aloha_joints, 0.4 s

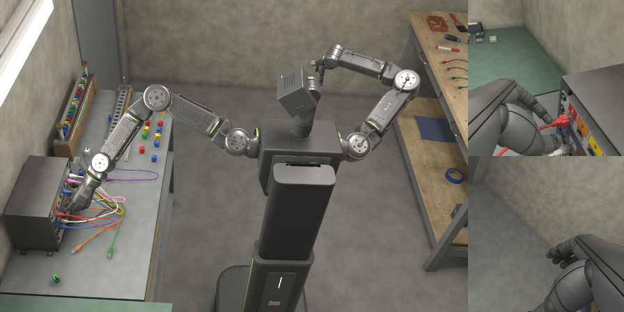R joints 127 44 -113 108 82 -68 65, 544 -160 354, 0 0 -100, 100 0 0, 81, tips 13 -10 103, 18 89 104, 3 90 105, -11 90 102, -24 88 86. L joints 136 58 93 90 -11 0 -53, -66 789 191, 6 63 -78, 100 -4 5, 8, tips 13 -25 104, 13 -53 106, 6 -37 57, -9 -35 51, -18 -34 46. Torso joints 813. Base. Camera -1159 343 1588, 70 -7 -71, -2 -100 8
[2.371, 1.008, 1.627, 1.573, -0.185, 0.006, -0.932, 0.10, 0.013, -0.025, 0.104, 0.013, -0.053, 0.106, 0.006, -0.037, 0.057, -0.009, -0.035, 0.051, -0.018, -0.034, 0.046, 2.208, 0.773, -1.965, 1.883, 1.435, -1.194, 1.138, 1.00, 0.013, -0.010, 0.103, 0.018, 0.089, 0.104, 0.003, 0.090, 0.105, -0.011, 0.090, 0.102, -0.024, 0.088, 0.086, 0.813, 0.000, 0.000, 0.000]

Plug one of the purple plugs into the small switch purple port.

[2.057, 0.693, 1.869, 1.851, -0.060, -0.016, -0.797, 0.13, 0.013, -0.023, 0.104, 0.012, -0.056, 0.106, 0.005, -0.036, 0.061, -0.009, -0.035, 0.053, -0.018, -0.033, 0.049, 2.209, 0.775, -1.965, 1.886, 1.435, -1.194, 1.139, 1.00, 0.013, -0.010, 0.103, 0.018, 0.089, 0.104, 0.003, 0.090, 0.105, -0.011, 0.090, 0.102, -0.024, 0.088, 0.086, 0.813, 0.000, 0.000, 0.000]
